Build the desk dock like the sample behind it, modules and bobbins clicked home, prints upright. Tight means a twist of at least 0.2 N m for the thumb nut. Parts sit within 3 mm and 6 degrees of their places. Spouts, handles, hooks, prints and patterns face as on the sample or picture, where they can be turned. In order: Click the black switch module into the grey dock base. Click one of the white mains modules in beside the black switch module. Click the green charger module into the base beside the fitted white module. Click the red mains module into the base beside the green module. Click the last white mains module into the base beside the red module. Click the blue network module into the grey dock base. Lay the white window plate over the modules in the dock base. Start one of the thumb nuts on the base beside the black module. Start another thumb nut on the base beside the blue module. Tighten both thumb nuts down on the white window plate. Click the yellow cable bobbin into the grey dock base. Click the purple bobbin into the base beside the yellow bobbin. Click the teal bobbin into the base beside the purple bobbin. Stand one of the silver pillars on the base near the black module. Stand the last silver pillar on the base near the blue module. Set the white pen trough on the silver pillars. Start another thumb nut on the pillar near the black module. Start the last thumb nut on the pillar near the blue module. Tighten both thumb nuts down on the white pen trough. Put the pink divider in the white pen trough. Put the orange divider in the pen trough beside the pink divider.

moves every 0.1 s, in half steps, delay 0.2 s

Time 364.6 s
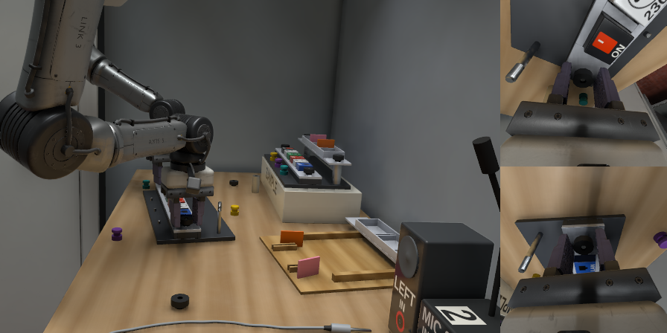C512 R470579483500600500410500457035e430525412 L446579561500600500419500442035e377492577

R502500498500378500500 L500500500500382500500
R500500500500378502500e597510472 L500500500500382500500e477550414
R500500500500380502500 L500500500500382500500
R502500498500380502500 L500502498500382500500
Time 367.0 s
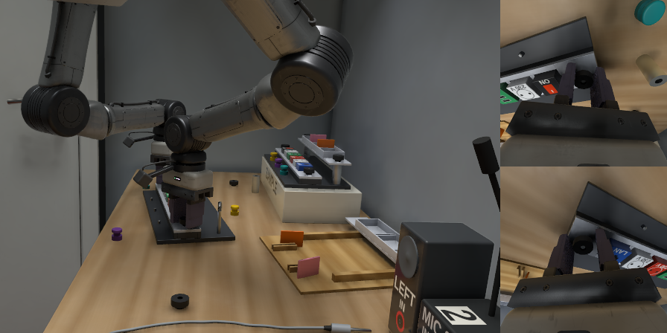C512 R470579483500600500415500552035e522498430 L446579561500600500518500598025e402526493

R500500498500390500466
R500500498498434500500
R500500498498478500500
hold
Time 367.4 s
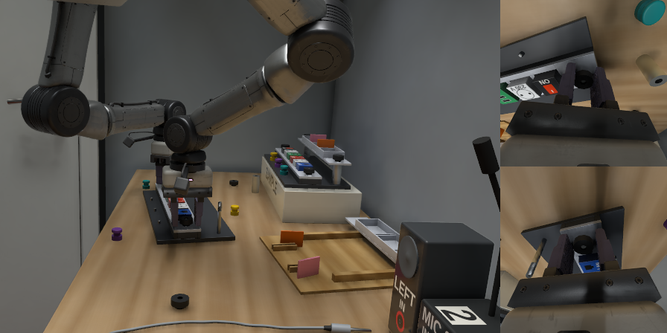C512 R470579483500600501405500469035e525486443 L446579561500600500518500598025e402526493

hold
hold
hold
hold
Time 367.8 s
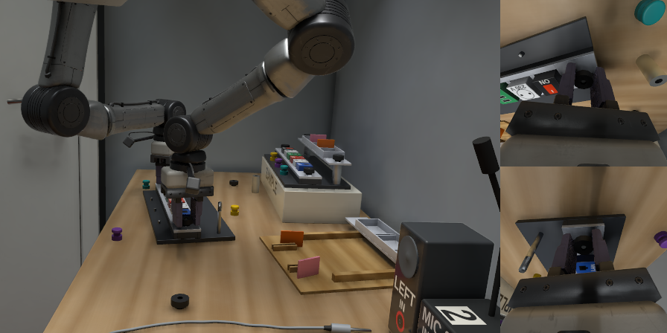C512 R470579483500600500408500460026e525485445 L446579561500600500518500598025e402526493

R498500502500550500500e493556433 L500500498500550500500
R498500500500600500500e484588394 L502500498500598500500
R498500500502622500500 L500500498500620500500
R498500500502622500500 L500500498500620500500
R498500500500622502500 L500500498500622500500
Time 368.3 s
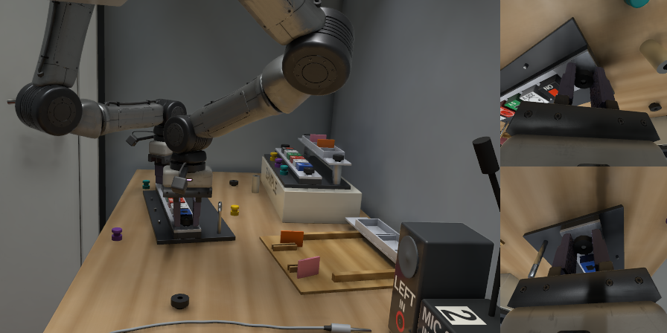C512 R470579483500600500400500494026e523495434 L446579561500600500550500587025e395526498

R498500500500624502500 L500500498500622500500e428472603
R498500500500624500500 L498500498500620500500
R498500500500624500500 L498500498500620500500
R498500500502622500500 L498500498500622500500
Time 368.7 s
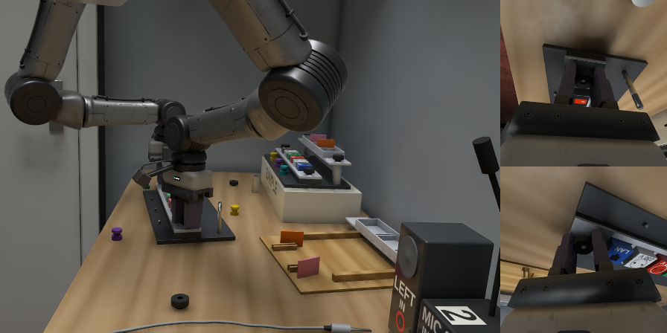C512 R470579483500600500432500574026e517506421 L447579561500600500598500518024e379522517

R498500500502622500500 L498500498500622500500
R498500500500624500500 L498500498500620500500
R498500500500624500500 L498500498500620500500
R498500500500622500500 L496500498500620500500
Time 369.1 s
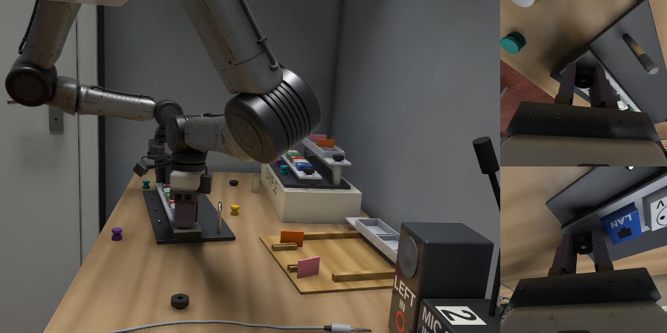C512 R470579483500600500504500600025e505516411 L447579561500600500583500444024e370513539

R498500500500622500500 L496500498500622502500
R498500500500624500500 L496500498500622502500
R498500500500624500500 L496500500500620502500
R498500500500624500500 L496500500500620502500
